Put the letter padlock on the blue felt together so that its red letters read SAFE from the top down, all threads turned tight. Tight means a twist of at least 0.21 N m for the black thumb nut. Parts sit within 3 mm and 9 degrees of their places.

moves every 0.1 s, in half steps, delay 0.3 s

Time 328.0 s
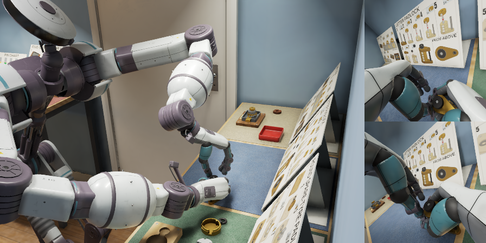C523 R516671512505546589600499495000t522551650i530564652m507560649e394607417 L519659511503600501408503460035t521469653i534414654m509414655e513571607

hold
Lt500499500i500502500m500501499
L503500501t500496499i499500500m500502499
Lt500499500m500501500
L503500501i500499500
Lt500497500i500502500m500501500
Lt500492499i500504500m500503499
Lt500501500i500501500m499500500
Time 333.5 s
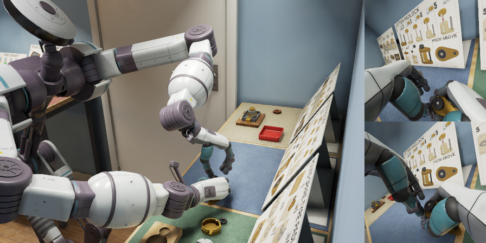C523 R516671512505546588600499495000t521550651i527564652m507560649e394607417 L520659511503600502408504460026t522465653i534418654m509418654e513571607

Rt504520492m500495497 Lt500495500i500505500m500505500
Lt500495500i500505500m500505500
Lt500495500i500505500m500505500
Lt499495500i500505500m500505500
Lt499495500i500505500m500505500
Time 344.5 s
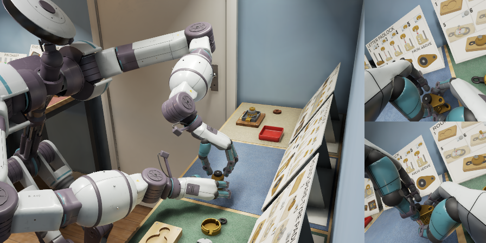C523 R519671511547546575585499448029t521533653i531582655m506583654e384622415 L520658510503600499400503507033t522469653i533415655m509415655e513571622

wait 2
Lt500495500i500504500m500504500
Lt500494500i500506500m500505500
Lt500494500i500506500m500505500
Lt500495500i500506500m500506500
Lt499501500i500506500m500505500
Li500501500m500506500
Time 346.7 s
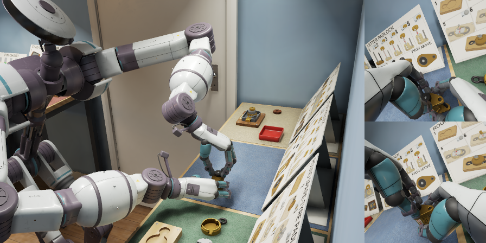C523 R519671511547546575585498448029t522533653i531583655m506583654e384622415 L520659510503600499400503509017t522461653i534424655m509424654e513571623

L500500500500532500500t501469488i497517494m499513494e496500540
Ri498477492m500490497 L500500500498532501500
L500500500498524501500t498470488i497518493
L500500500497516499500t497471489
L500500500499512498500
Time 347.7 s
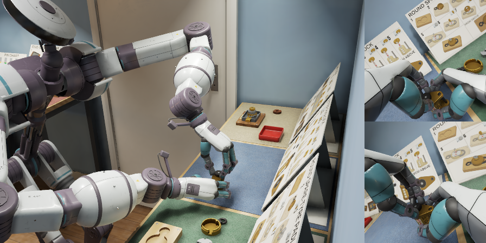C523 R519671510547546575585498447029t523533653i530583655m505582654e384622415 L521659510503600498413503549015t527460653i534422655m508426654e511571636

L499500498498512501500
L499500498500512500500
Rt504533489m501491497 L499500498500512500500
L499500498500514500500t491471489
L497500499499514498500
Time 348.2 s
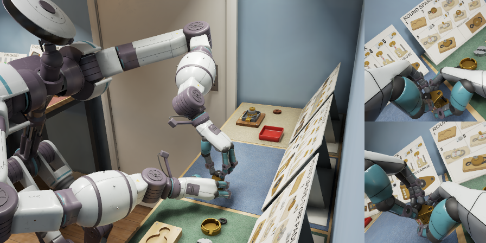C523 R519671510548546575585498447029t523533653i530583654m505582654e384622415 L521659510502600498418503557015t527460653i534422655m508426654e511572638

R500500500500500500500 L500500500500498500500
hold
hold
hold
hold
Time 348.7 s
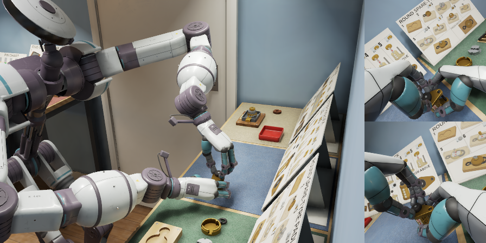C523 R519671510548546575585498447029t523533653i530583654m506581654e384623416 L521659511502600498420503560015t521460653i534422655m508427654e511572639

L497500499499512498500
Rt502533488m501492497 L497500499501522497500
L498500501499524498500t499472489i497520493m500509495
L499500498499524498500e495494519
L499500498500524500500
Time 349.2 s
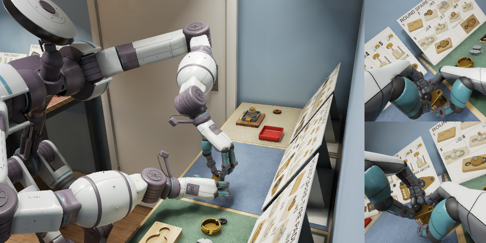C523 R519671510548546575585498447029t523533653i530582654m506581654e384623416 L521659511503600498424503565015t520460653i534421655m508427654e511572641

L498500497500520500500t506475491i496521493m500506498
L499500498498512501500
L497500499t508475491i497522492m500505498
hold
hold
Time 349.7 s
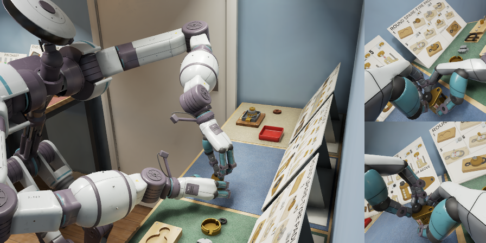C523 R519671510548546575585498447029t522533653i530582654m506581654e384623415 L521658511503600497436504577011t515458651i534421655m508430652e510572644

hold
L500500500500500500500
Lt508474491i495523492m500504498
L499500498
hold
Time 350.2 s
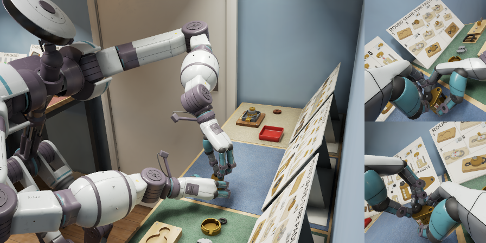C523 R519671510548546575585498447029t522532653i530582654m506581654e384623415 L521659511503600496436504577011t517458652i536421655m508430652e509572645

Lt507476492i496521493m500503499
Lt503489497i498510497m500501499
Lt500501500i501500500m500500499
Li500499500m500499500
hold
Lt500500499i500499500m500499500
Lt500501500i500499500m500498500
Lt501506500i500495499m500492500
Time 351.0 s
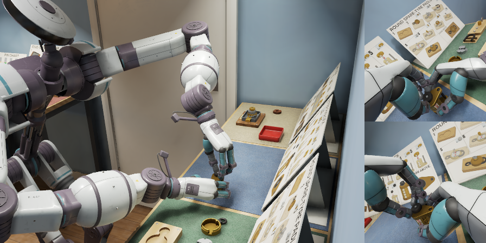C523 R519671510548546575585498447029t522532653i530582654m506581654e384623415 L521659511503600497437504577016t517461652i535419656m508429653e509572645

Lt503510501i499493499m501485501
Lt505510501i499496499m501484501
Lt503504501i499499500m501492502
Li499502500m500499501
Lt501498500i499501500m500499501
L500498500500486500500i500501500m500502500
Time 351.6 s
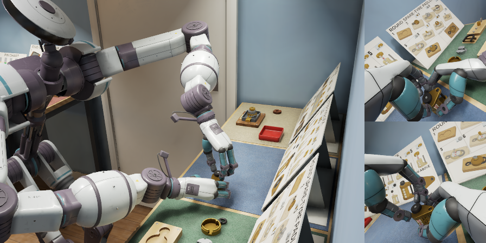C523 R519671510548546575585498447029t521533653i530582654m506582654e384623415 L521658511503600496437504577037t521471653i534413655m509413654e509572644

L497494499500462500500i500501500
L496496498502438499500e512492446
L498498497502420499500
L498502497502420499500e514488410
L499506498502432499500
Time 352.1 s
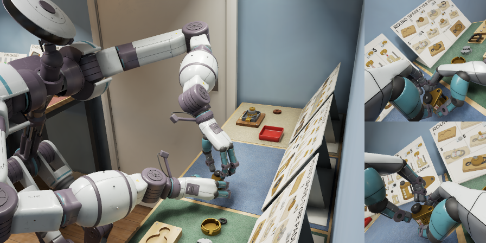C523 R519671510548546575585498447029t521533653i530582654m506582654e384623415 L521658511503600497419504559033t521469653i534415655m509415654e511572639

L500504500502456499500
hold
hold
hold
L501500497
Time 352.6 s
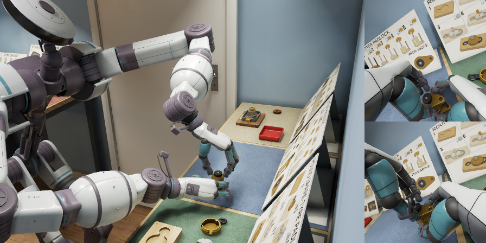C523 R519671510548546575585498447029t521533653i530582654m506582654e384623415 L521658511503600499401503513033t521469653i534415655m509415654e513572624

L500500496i500502500m500501500
Lt500496500i500505500m500505500
L499502498i500505500
Lt500496500i500505500m500505500
Lt500497500i500505500m500505500
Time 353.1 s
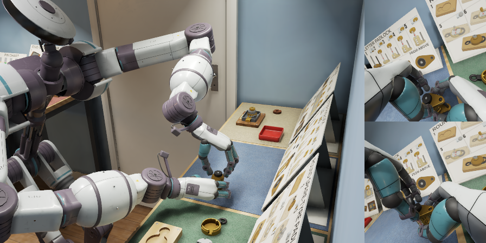C523 R519671510548546575585498447029t521533653i530582654m506582654e384623415 L520658510503600500401503513032t521469653i534416655m509416654e513571623

Lt500497500i500505500m500505500
Lt500497500i500506500m500505500
Lt500496499i500503499m500502499
Lt501483495i498508497m499507497
Lt503471490i497513495m499512494
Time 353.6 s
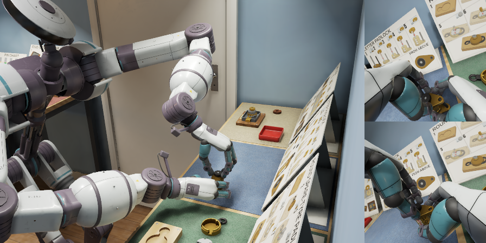C523 R519671510548546575585498447029t521532653i530582654m506582654e384623415 L520659510504600500401504513021t522465653i534423655m509423655e513572623

Lt503468488i497516494m499514493
Lt504468488i498517494m499515493
hold
hold
hold
hold
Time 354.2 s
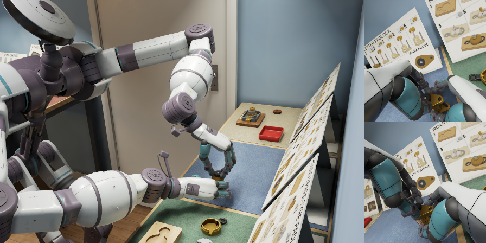C523 R519671510548546575585498447029t521533653i530582654m506582654e384623415 L520659510503600500401503513016t522462652i534425655m508425654e513572623

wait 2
L500498500500514500500
L502498499500530500500e496498533
L501500502500536500500
L501500502500536500500
L500500500500536500500t500469488i496518493m500513494e494500541
L500500500498536501500
L500498500498536501500
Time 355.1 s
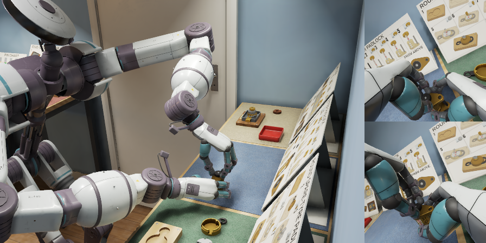C523 R519671510548546575585498447029t521533653i530582654m506582654e384623416 L521659510504600499406504533015t525461652i535425655m508426654e512572630

Rt505533489 L500498500498536501500t496470489
L500500500498528501500e494498525
L499500498497518499500t493470489m500511495
L499498498499514498500
L497500499500514500500t491470488
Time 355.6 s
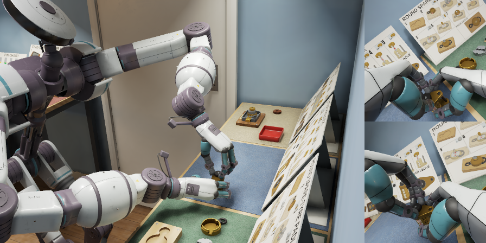C523 R519671510548546574584498447029t522533653i530582654m506582654e384623415 L521659510503600498421503561014t529461652i534424655m508427653e511572639

R500500500500500500500 L500500500500496500500
Rm500493498 Lt490471488m501510495
hold
Lt489471488
hold
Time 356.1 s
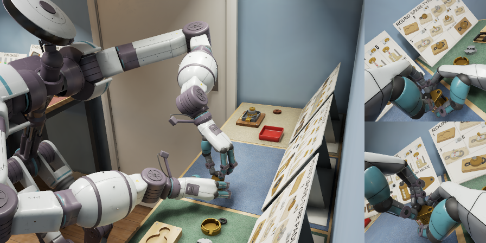C523 R519671510549546574584497446029t522532653i530582654m506582654e384624416 L521659510503600498423504564014t529460652i534423655m507427653e511572640

Rt502523494i499485496m500495499 Lt495481494i498513496m500507497
Rt500505499i500496499m500499500 Lt498495499i499503499m500502499
Rt500499500i500501500m500501500 Lt500501500i500499500m500499500
hold
Ri500501500m500501500 Lt499500500i500499500m500499500
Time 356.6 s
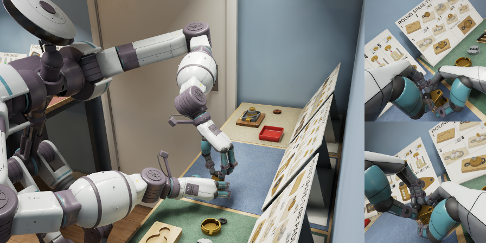C523 R519671510549546574584497446030t522531653i530582654m505582654e384624416 L521659510503600498423504564015t529461653i534423655m508427654e511572640

Rt501500500i500501500m500501500 Lt499500500m500499500
Rt501497500i500503500m500504500 Lt499503500i500496500m500496500
Rt501493500i500508500m501508500 Lt496507499i500493499m501489500
Rt500491500i500512500m501510500 Lt493509499i499493499m501487500
Rt499495500i500507500m500506500 Lt493506500m501492501
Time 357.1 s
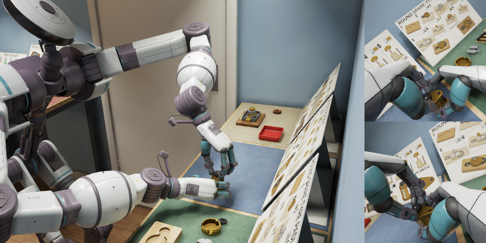C523 R519671510549546574584497446034t522529653i530585654m505584655e384623415 L521659510503600498423504564020t530464653i534421655m508425654e511572640

Ri500501500 Lt496501501m501498501
hold
R497498495t500501500 L500492500t499502500i500496500m500497500
R489490481 L500470500t499507500i500493501m500493500
R480480466 L496442500t499510500i500490501m500490500e492470510
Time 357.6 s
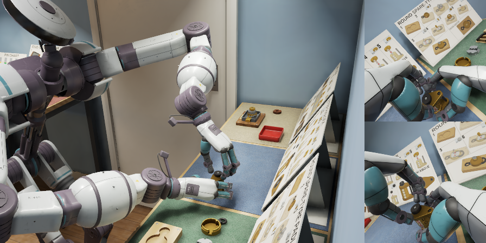C523 R519671510549546574584498446051t521522653i530594655m505593655e384623415 L521659510503600498423504564037t522471653i533414654m509413655e511572640

R472470454 L481416507t500509500i500492500m500491500e486456520
R468468449 L468410512e484454524
R472472456 L466426513m500498500e486464520
R481482467 L474452511t500501500e490476515
R493492484 L488478507e495490508
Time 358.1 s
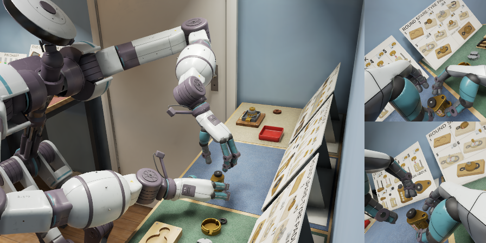C523 R514667502549546574584498446050t522523653i530593655m505593655e375617411 L518645511503600497423504564057t521481653i533403655m509403655e508565643

Le498496501
hold
hold
R494478490
R488454479
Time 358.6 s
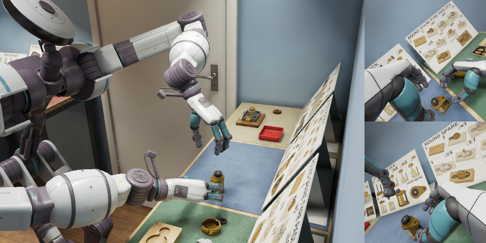C523 R511663497549546574584498446050t522523653i530593655m505593655e371614409 L514636513503600498423504564060t521483653i533402654m509402655e507561645

R483434471e475432485
R482430469e473424486
R483434471
R487450478
R493472488
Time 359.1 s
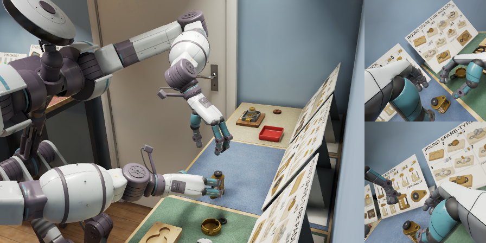C523 R508653492549546574584498446050t522523653i530593655m505593655e366602406 L514636513503600498423504564060t521483653i533402654m509402655e507561645

hold
hold
hold
hold
hold
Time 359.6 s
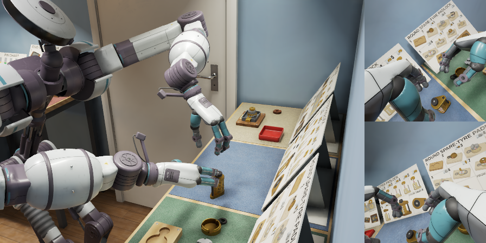C523 R506644488549546574584498446050t522523653i530593655m505593655e363596405 L514636513503600498423504564060t521483653i533402654m509402655e507561645

hold
hold
hold
hold
hold
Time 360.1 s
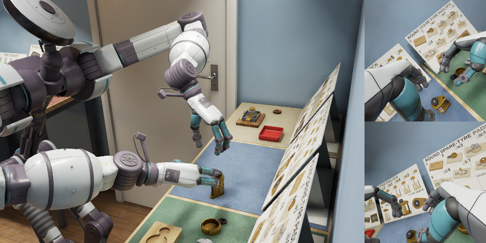C523 R506644488549546574584498446050t522523653i530593655m505593655e363596405 L514636513503600498423504564060t521483653i533402654m509402655e507561645

hold
hold
hold
hold
hold
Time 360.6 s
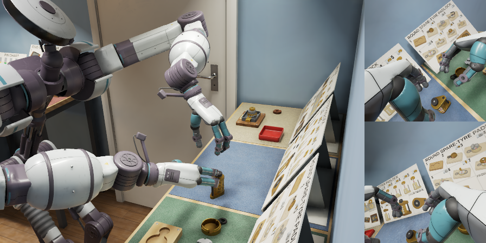C523 R506644488549546574584498446050t522523653i530593655m505593655e363596405 L514636513503600498423504564060t521483653i533402654m509402655e507561645

done
